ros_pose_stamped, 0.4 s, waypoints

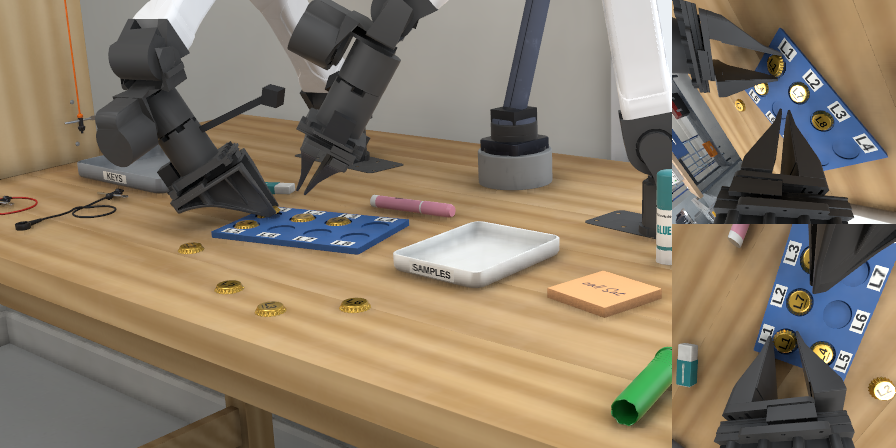R 336 -104 22, -38 31 -87, 64 77 0, 31. L 323 -39 56, 40 -33 -85, -66 54 -52, 7. Camera 1079 1058 379, -57 -78 -27, -80 60 -7
right_pose: {position: {x: 0.3363, y: -0.1043, z: 0.0218}, orientation: {x: -0.328, y: -0.911, z: -0.083, w: 0.237}}
right_gripper: {position: 0.0309}
left_pose: {position: {x: 0.3229, y: -0.0386, z: 0.0559}, orientation: {x: -0.412, y: 0.870, z: -0.245, w: 0.112}}
left_gripper: {position: 0.0074}

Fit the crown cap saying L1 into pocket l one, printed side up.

right_pose: {position: {x: 0.3398, y: -0.1064, z: 0.0220}, orientation: {x: -0.328, y: -0.911, z: -0.083, w: 0.237}}
right_gripper: {position: 0.0459}
